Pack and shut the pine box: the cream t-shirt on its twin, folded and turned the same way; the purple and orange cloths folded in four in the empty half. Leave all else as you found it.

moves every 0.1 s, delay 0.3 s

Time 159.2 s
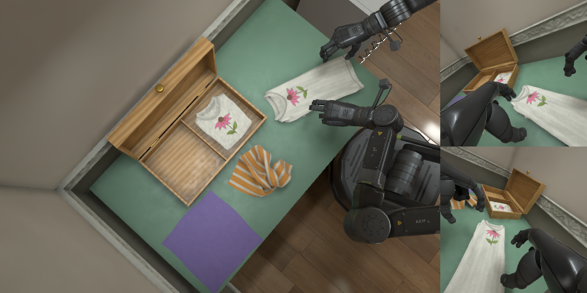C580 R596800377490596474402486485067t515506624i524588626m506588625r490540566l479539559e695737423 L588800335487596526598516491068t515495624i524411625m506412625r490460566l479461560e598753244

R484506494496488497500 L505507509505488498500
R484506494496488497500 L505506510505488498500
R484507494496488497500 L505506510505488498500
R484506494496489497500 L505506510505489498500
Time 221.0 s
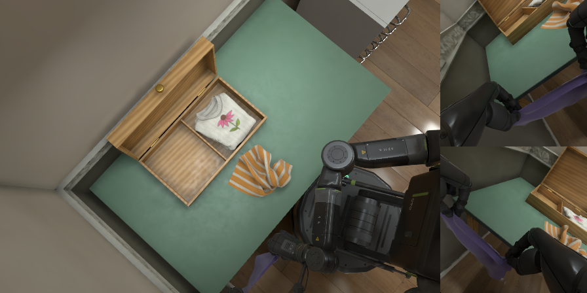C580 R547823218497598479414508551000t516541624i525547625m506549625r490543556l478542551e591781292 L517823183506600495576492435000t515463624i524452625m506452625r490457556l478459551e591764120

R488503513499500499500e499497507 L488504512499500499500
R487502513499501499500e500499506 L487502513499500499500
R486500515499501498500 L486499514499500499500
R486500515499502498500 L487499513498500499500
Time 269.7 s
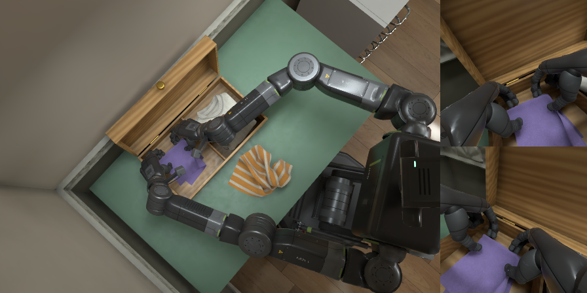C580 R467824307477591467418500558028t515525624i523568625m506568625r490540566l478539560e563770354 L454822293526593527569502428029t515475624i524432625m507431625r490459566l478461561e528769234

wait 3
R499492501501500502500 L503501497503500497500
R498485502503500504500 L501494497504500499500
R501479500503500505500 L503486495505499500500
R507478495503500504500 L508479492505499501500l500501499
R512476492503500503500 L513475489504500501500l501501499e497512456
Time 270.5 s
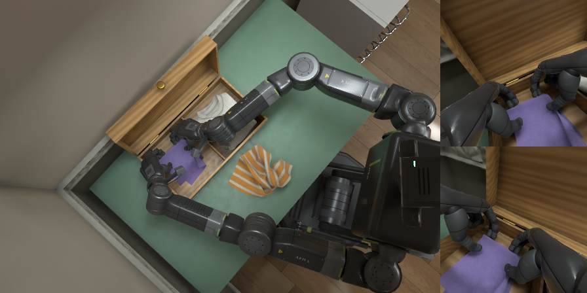C580 R467823307475591467418498558028t515525624i523568625m506568625r490540566l478539560e563769355 L453822293526592528569503427029t515475624i524432625m507431625r490459566l478460562e528770233

R513476491502500503500 L514475489504500502500l502501498
R513478492502500503500e501488504 L513477490503500502500
R512480492502500503500e501488503 L511479490503500502500
R511481492 L510481491503501502500
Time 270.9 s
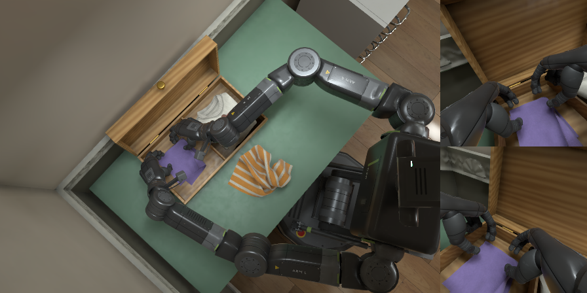C580 R469814305470591471419491558028t515525624i523568625m506568625r490540566l478539560e564765357 L456814290524591533569508428029t515475624i524432625m507431625r490459566l478460561e526777214

R510484493501500502500 L509483492
R507490496 L506489495
L503495498
hold
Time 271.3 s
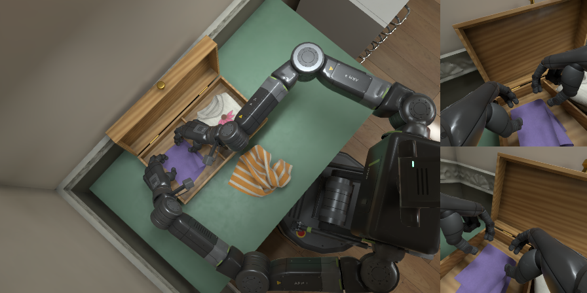C580 R473806302467591473419487557028t515525624i523568625m506568625r490540566l478539560e564761359 L459806286521591537568513428029t515475624i524432625m507431625r490459566l479461560e527778204

hold
R501499500
hold
R502498500 L502499501
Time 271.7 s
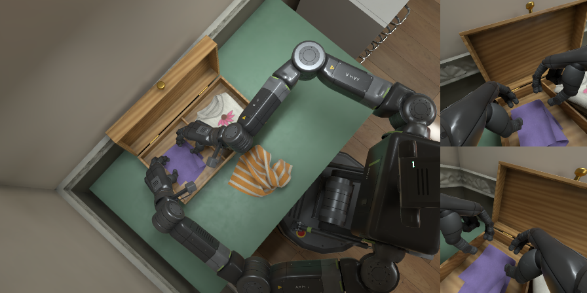C580 R474805302466590474419486557028t515525624i523568625m506568625r490540566l478539560e564760359 L460805285521591537568513428029t515475624i524432625m507431625r490459566l479461560e527777203

hold
hold
L501499501
hold
hold
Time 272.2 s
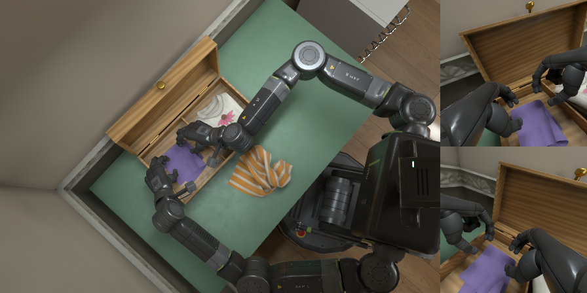C580 R474804302466590474419486557028t515525624i523568625m506568625r490540566l478539560e564760359 L460805286521591537568513428029t515475624i524432625m507431625r490459566l479461560e527778203

B497501499
B486504496
B471509491
R505496498 B457514487
B448517484
B443518483
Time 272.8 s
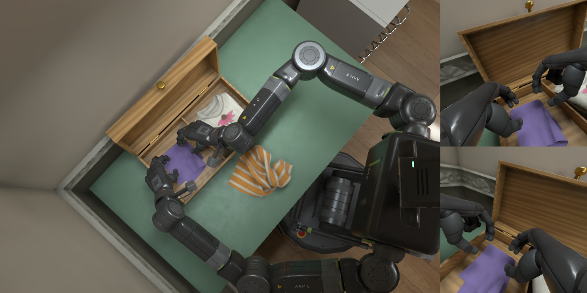C580 R476806302466590474420487558028t515525624i523568625m506568625r490540566l478539560e570760357 L462806286522591536568513428029t515475624i524432625m507431625r490459566l479461560e531778201

B444517483
B451515485
B461512488
B475508493
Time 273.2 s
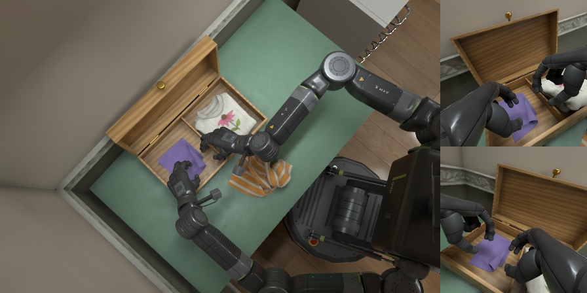C580 R499804295464590476422486562028t515525624i523568625m506568625r490540566l478539560e595760347 L484804280523591536564514425029t515475624i524432625m507431625r490459566l479461560e548778193

hold
L499500502500500500500
hold
hold
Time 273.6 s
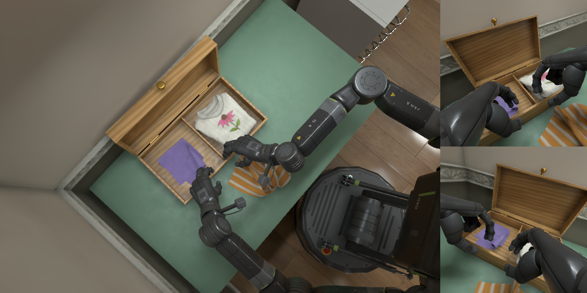C580 R513804290464590477424486564028t515525624i523568625m506568625r490540566l478539560e607761340 L498804275524591535562514423029t515475624i524432625m507431625r490459566l479461560e557777189

hold
L504496498
hold
hold
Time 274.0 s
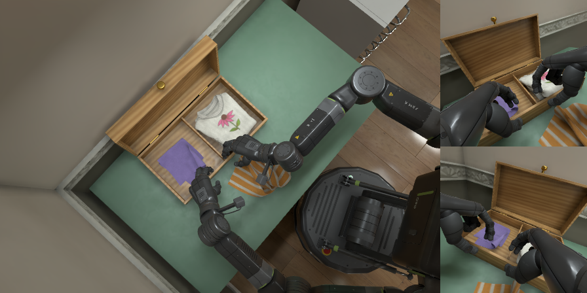C580 R511805292464590476424487564028t515525624i523568625m506568625r490540566l478539560e606760341 L496805277524590535562513423029t515475624i524432625m507431625r490459566l479461560e556778189

hold
hold
R502498500t500499500i500501500m500501500 Lt500501500i500498500m500499500
R507498502501500500500t500493500i500507500m500507500 L505499499498498501500t500506500i500493500m500493500
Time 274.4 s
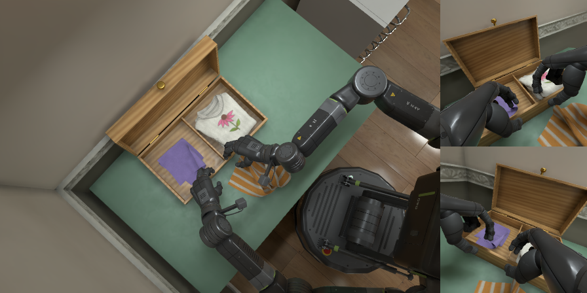C580 R512804291464590477424486564028t515525624i523568625m506568625r490540566l478539560e606760341 L497805276524590535562514423029t515475624i524432625m507431625r490459566l479461560e556778189

R512498505501500499500 L509501499496496502500
R517499507502501498500 L513502499495494503500
R519498507502501498500 L514503499495493503500m500499500
R521498507502501498500 L515503498495493503500
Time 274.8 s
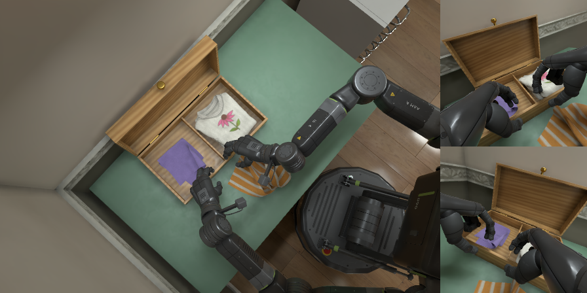C580 R513804291464591477424486564036t515521624i523573625m506572625r490540566l478539560e607760342 L497805276523591534563513424037t515478624i524427625m507427625r490459566l479461560e556778187

R522498507502500498500 L515503498494493503500
R523499508502500498500 L516503498493492503500
R523499508503501498500e510495512 L517503499493492504500
R524498509503501498500e510494511 L517504498493492504500
